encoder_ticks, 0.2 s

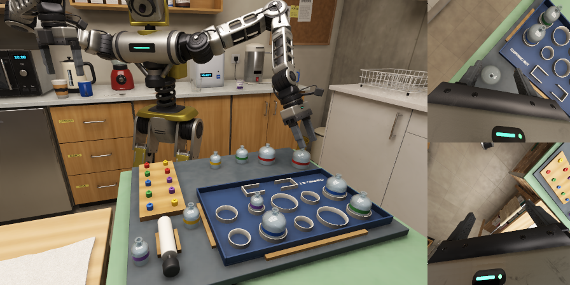R joints 112 31 -89 103 -68 97 -106, 393 -90 1130, 0 0 -100, 0 100 0, 110. L joints 41 123 -88 114 -126 33 89, 192 646 921, 21 46 -86, 91 -42 0, 70. Torso joints 440. Base. Camera 956 593 1207, -87 -30 -38, -33 94 0
3326,2400,1032,3221,1269,3155,839,110,2515,3449,1052,3341,617,2426,3065,70,440,0,0,2048

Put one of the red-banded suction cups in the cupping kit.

3326,2400,1032,3221,1268,3155,839,110,2536,3465,1005,3371,562,2419,3109,70,440,0,0,2048
